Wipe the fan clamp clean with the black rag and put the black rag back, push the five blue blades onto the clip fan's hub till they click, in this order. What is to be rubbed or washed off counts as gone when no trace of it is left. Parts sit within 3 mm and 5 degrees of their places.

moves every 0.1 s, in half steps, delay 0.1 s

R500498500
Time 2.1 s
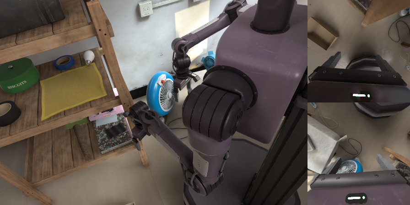C546 R514706458500600500439500421110e578609479 L464714391500600500561500579110e519661319

R501490502497496504500 L506500494
R502480508492488511500 L514498488
R503462514487470523500 L527498479
R503444514483450536500 L538498470
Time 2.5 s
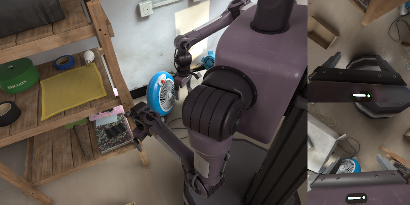C546 R514703459494600495445493417110e582608480 L466714390500600500561500579110e520661318

R504442507491430546500 L546498464
R503450501505416554500 L546500464
R500462496522410557500 L546500464
R499472494535410556500 L546500464
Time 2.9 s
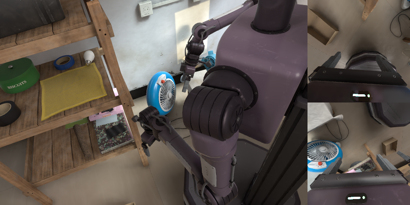C546 R515691460462591482513485402110e609599479 L477714381500600500561500579110e527660306

R499478494548412551500 L540500469
R497480499558416548500 L527500479
R495484503567422543500 L516500487
R495486507576426539500
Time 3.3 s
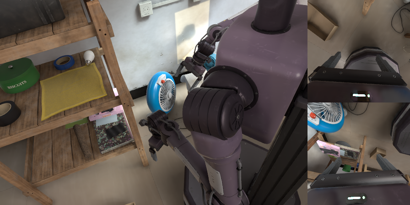C546 R514687460441580486565537434110e621595475 L483714376500600500561500579110e531658299

R494484510583430532500
R491484512589434527500
R485484515595440519500
R480484518597446511500
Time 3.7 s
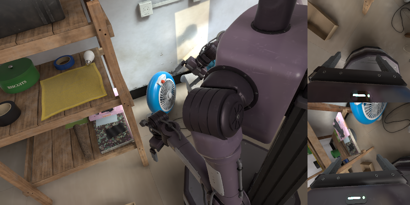C546 R512684463430571501571570500110e625594474 L483714376500600500561500579110e531657299

R472484520599452503500e476514511
R462484518601460493500
R447480515595468487500
R436482503584478479500
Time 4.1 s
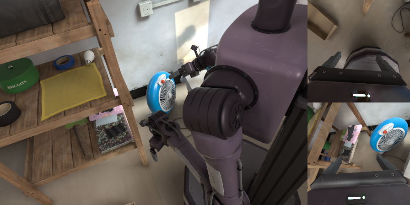C546 R505681467426561527559542569110e620598476 L483714376500600500561500579110e531657299

R443482495565486481500
R459484491542492484500
R478490494522496490500
R491494496
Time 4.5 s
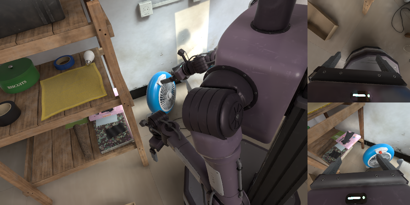C546 R494677467430556544554502584110e605607479 L483714376500600500561500579110e531657299

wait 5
R501498497
hold
hold
hold
R501502497 L499502498
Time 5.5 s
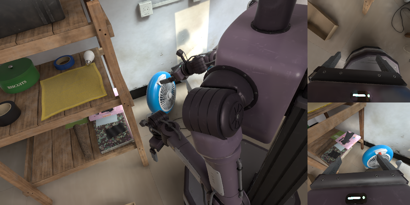C546 R493677467430556545554500584110e603608479 L483714376500600500561500579110e531657299

R501512497e495512503 L499512498e501516502
R501526497e495526503 L502526499e501532502
R499538498e498540501 L502538499e500540500
R500546500e496544500 L500548500e501540502
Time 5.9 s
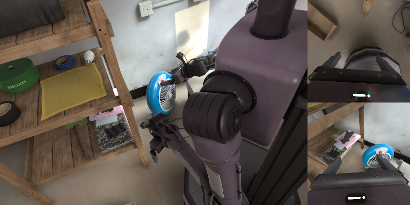C546 R493683466430556545554500584110e602613479 L483719376500600500561500579110e531663299

R502548499e496544500 L500548500e501540502
R502540499e497542499 L500540500e500540500
R501536497e500540500 L499538498e500540500
R501536497e500540500 L499538498e500540500
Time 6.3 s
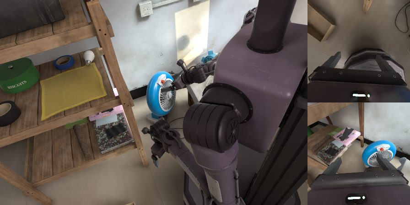C546 R493693466430556545554500584110e602622479 L483730376500600500561500579110e531672299

R500538500e498540501 L502538499e500540500
R500540500e498542501 L502540499e500540500
R501538497e500540500 L500538500e500540500
R501536497e500540500 L500536500e501540502
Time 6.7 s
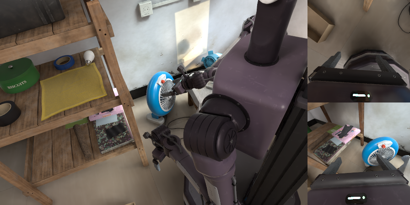C546 R493702466430556545554500584110e602631479 L483739376500600500561500579110e531681299

R502538499e498540501 L499538498e501540502
R502538499e498540501 L501540497e500540500
R499530498e503538501 L502532499e498540501
R499518498e504528500 L500520500e498534501
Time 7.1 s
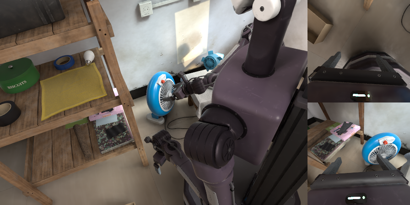C546 R493710466430556545554500584110e602640479 L484747376500600500561500579110e531690299

Le498516501
R500498500
hold
hold
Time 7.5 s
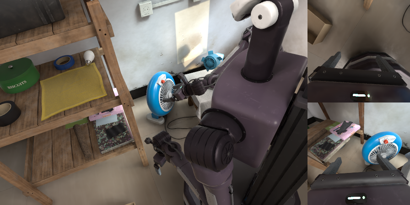C546 R493711467430556545554500584110e603641479 L483748376500600500561500579110e531692299

hold
B502501500
B509503503
B522508506
B536513510
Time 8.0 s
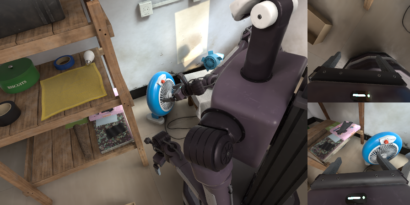C546 R492711467430556545554500584110e601641480 L482748376500600500561500579110e529692300

B546517513
B552519515
B554520515
B552520514
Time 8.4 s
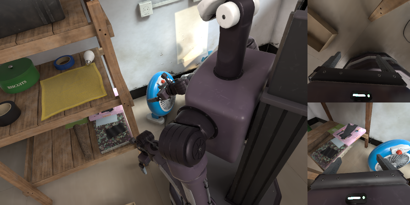C546 R464711470428556542550500587110e569641489 L458748379500600500558500582110e506692306

L502498499 B546518513
B537514511
B525509507
B512504503
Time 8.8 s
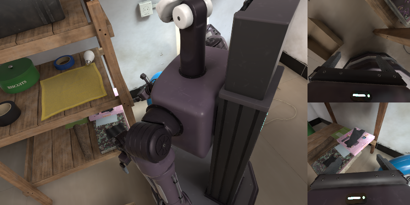C546 R440711472427556539547500588110e547641494 L438748381500600500554500584110e491692309

hold
hold
hold
hold
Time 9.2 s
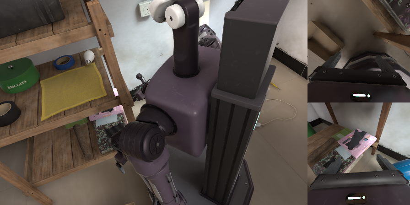C546 R439711472427556539547500588110e546641494 L437748381500600500554500584110e490692309

hold
hold
hold
R478528514501496502475
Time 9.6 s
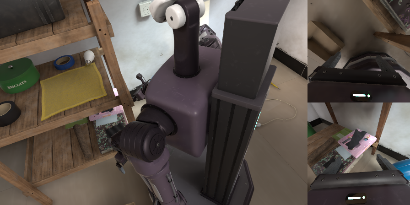C546 R439711472427556539547500588110e546641494 L436748381500600500554500584110e490692309

R456558528502490504500
R448568535501488502500
R448562535501488502500
R441550534502490504500
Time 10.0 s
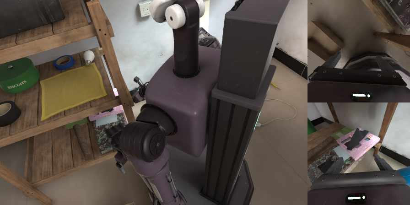C546 R431722478424555535541500591090e540645494 L436748381500600500554500584110e490692309

R434540534501494502500
R427526533
R420514532500498500500
R415506532
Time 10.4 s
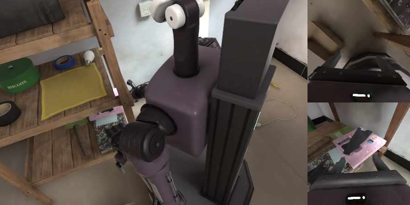C546 R413732487421553531537500593085e526652490 L436748381500600500554500584110e490692309

R415504532e429510477
R415506532
R422506529
R455502518
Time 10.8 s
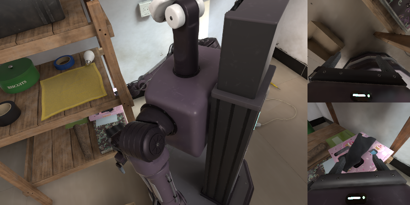C546 R394734494421553531536500593085e511654484 L436748381500600500554500584110e490691309

R487498505
hold
hold
hold
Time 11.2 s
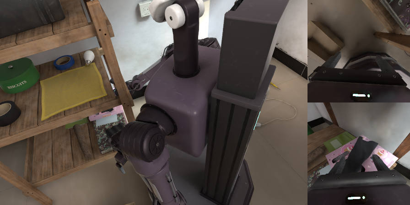C546 R390734496421553531536500593085e509655483 L436748381500600500554500584110e490691309

hold
R480512509
R457526517
R449530519
R455528518
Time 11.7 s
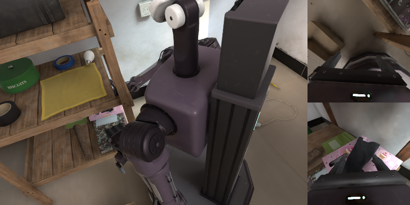C546 R382739499421553530536500593085e500658476 L436748381500600500554500584110e490691309

R470528512
R482526505
R492514502
hold
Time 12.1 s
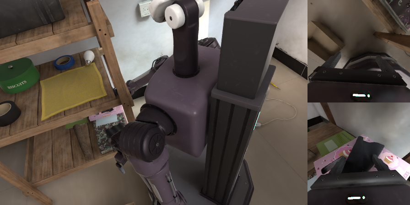C546 R377744501421553530536500593085e493662466 L436748381500600500554500584110e490691309

hold
R503498501500500500490
R502498499500500500490
R502498499500500500490
hold
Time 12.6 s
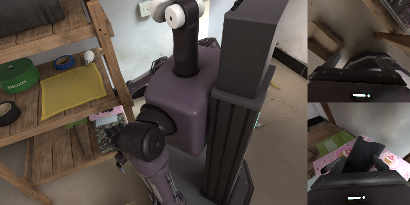C546 R377744501421553530536500593085e492662465 L436748381500600500554500584110e490691309

hold
R502498499500502500490
R502498499500502500490
R502498499500500500490
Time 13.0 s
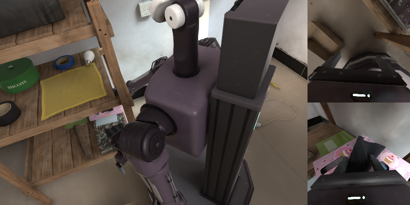C546 R378744501421553531537500593067e492662465 L436748381500600500554500584110e490691309

R502498499500500500490
R502498499500500500490
R502498499500500500490
R502498499500500500490
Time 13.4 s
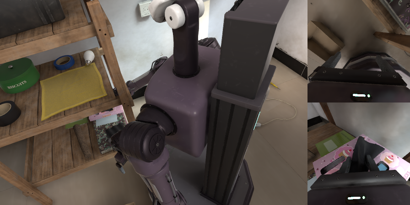C546 R377745501421553531537500593045e492662465 L436748381500600500554500584110e490691309

R502498499502500499490
R502498499500500500490
R502498499500500500490
R502498499500500500490
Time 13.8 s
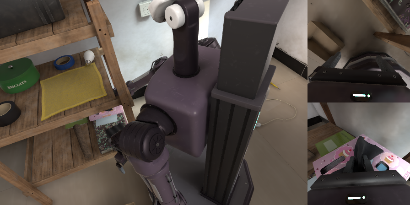C546 R378745501421553531537500593026e492662465 L436748381500600500554500584110e490691309

R502498499500500500490
R502498499500500500491
R502498499500500500492
hold
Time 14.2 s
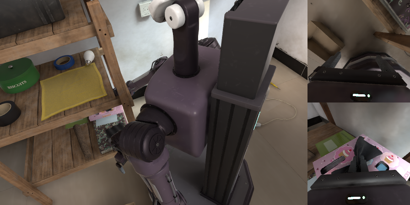C546 R378744501421553531537500593006e492662465 L436748381500600500554500584110e490691309

R500498500500500500495
hold
R502498499
hold
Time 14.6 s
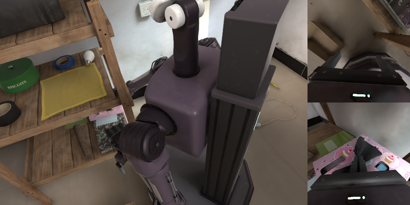C546 R377744501421553531537500593004e492662465 L436748381500600500554500584110e490691309

hold
R509472495
R520446491
R535440488
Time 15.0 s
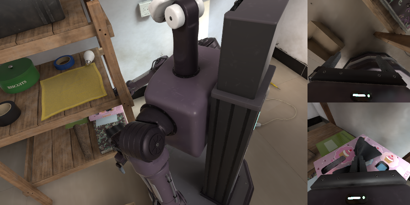C546 R378743500421553531537500593004e494661468 L436748381500600500554500584110e490691309

R550454480
R573472472
R590486465
R597492461
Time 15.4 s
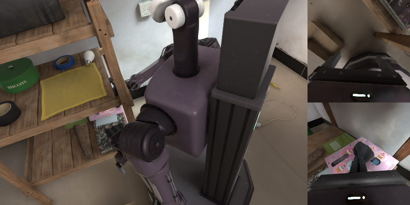C546 R390733496422553531537500593004e509654483 L436748381500600500554500584110e490691309

R599494460
R599492460e568482525
R596490459e563480520
R585474460500502500500e559478516
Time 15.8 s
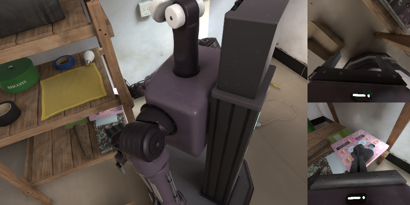C546 R412731487421553531537500593004e526650491 L436748381500600500554500584110e490691309

R577458461500504500500
R564436463499508498500
R556422465499510498500
R549414464501512497500
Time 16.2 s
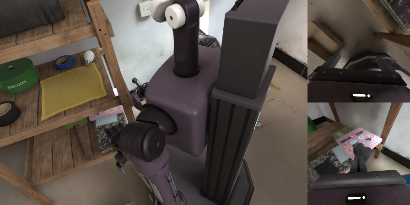C546 R431720478423554534541500591004e543643494 L436748381500600500554500584110e490691309

R544418467501512497500
R527448479499506498500
R508482493
hold
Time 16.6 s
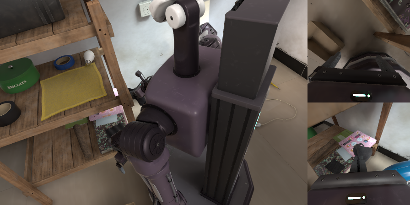C546 R439706472427556538546500589004e548639495 L436748381500600500554500584110e490691309

hold
hold
hold
B498499500
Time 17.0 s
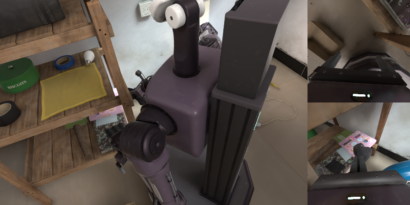C546 R438706472426556538546500589004e548639495 L436748381500600500554500584110e490691309

B493497499
B485494497
R504496498 B476491496
B468487494
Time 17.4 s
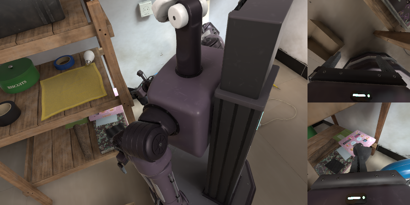C546 R442706472427556539547500588004e552639494 L440748381500600500555500584110e493691308

B461484493
B455482492
B450480491
B446478490
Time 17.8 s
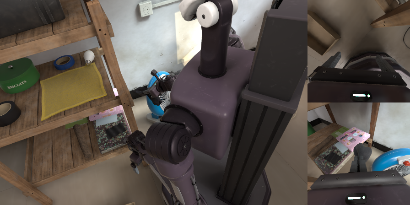C546 R462706470427556540548500587004e573639490 L458748379500600500556500583110e510691305

B442476490
B439475489
B437475489
B437475488
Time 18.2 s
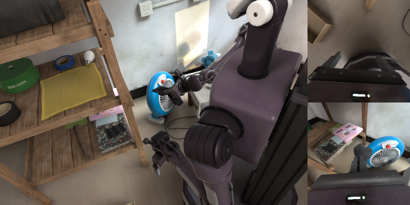C546 R497706466429556543552500586004e612639481 L489748376500600500559500581110e542691299

B438475489
B440476489
B443477490
B447478490
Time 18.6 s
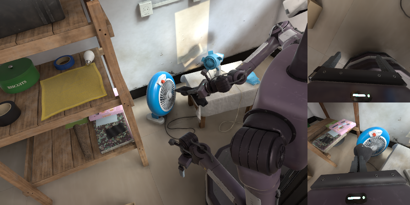C546 R530706461430556545555500584004e645639472 L519748371500600500562500578110e568691293

B451480491
B457483492
B464486494
B471488495
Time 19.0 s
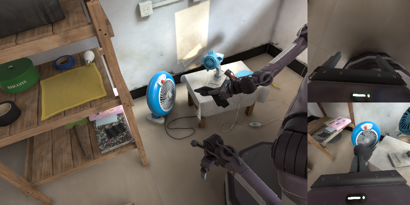C546 R554706457432556547557500582004e668639465 L541748367500600500564500577110e587691288

B479491496
B487494497
hold
hold
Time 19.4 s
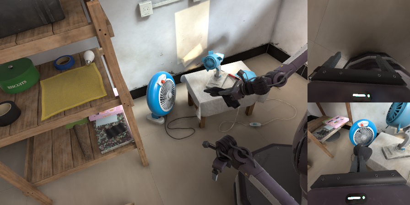C546 R564706455432556548558500582004e675639462 L549748365500600500565500576110e593691286

hold
hold
hold
hold
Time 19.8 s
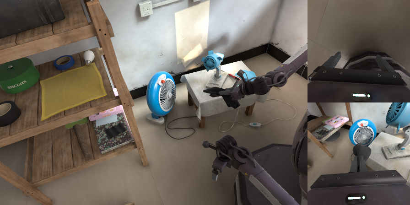C546 R563706455432556548558500582004e675639463 L549748365500600500565500576110e593691286

hold
hold
R523514533501498502500
R545528566502496504500
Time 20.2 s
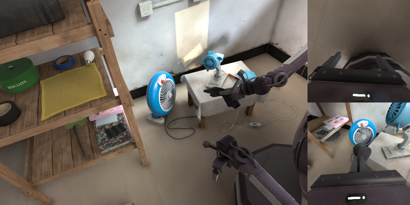C546 R564706456432556547557500582004e678638462 L549748365500600500565500576110e593691286

R556534579502496504500
R556532579504496503500
R554532578504496503500
R553534576502498504500
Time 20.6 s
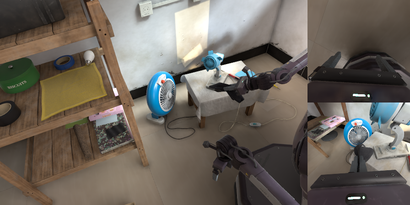C546 R576714473429553546555500584004e689633459 L550748365500600500565500576110e593691286

R548534576502498504500
R539534572504496503500
R517536566504498503500
R490540558
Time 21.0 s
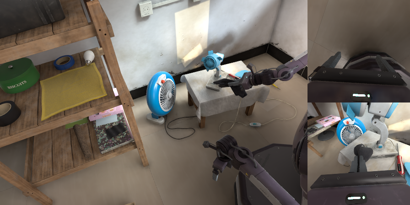C546 R585721488427551545552500585004e691633458 L549748365500600500565500576110e593691286

R468542549e446530518
R455544543500500500500
R455540534
R462536523
